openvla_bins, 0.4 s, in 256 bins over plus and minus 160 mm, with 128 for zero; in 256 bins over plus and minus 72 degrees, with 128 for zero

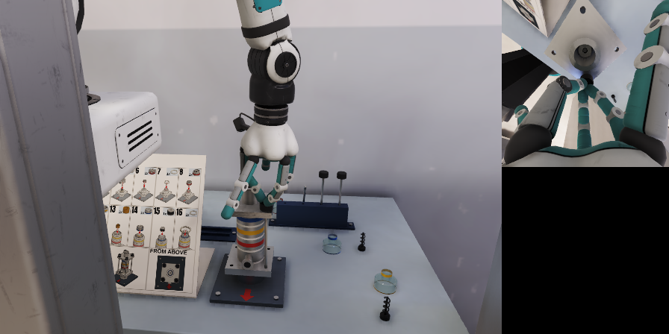R 30 56 725, -3 92 39, 94 16 -29, 2, tips 0 -9 146, 111 -36 131, 4 6 146, -9 6 147, -112 -36 130. Base. Camera 520, -1 -94 -34

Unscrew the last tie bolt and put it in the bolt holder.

128 128 128 131 53 96 16 128 127 128 128 128 128 130 130 129 130 130 128 128 128 128 128 128 128
